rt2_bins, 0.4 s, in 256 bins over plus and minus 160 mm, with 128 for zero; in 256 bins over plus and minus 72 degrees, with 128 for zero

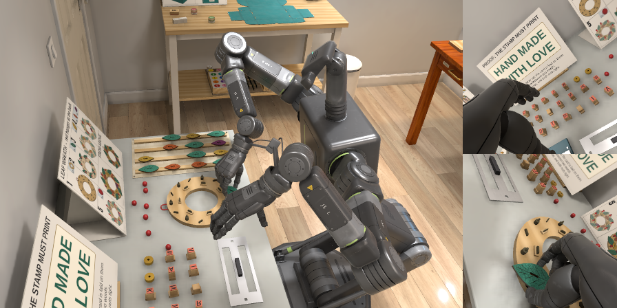R 370 -8 856, 2 2 -100, 77 64 3, 20, tips 15 22 125, 15 71 126, 6 44 69, -10 41 62, -21 40 56. L 425 384 1109, 2 0 -100, -100 0 -2, 96, tips 15 12 123, 21 -106 124, 4 -106 125, -13 -107 122, -28 -104 102. Base. Camera 597 1098 1898, -16 -77 -62, -98 17 3

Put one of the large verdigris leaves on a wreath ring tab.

0 128 129 123 128 128 127 241 128 128 128 128 128 128 128 128 128 128 128 128 128 128 128 128 128 128 128 128 128 0 128 128 128 128 128 128 128 128 128 128 128 128 128 128 128 128 128 128
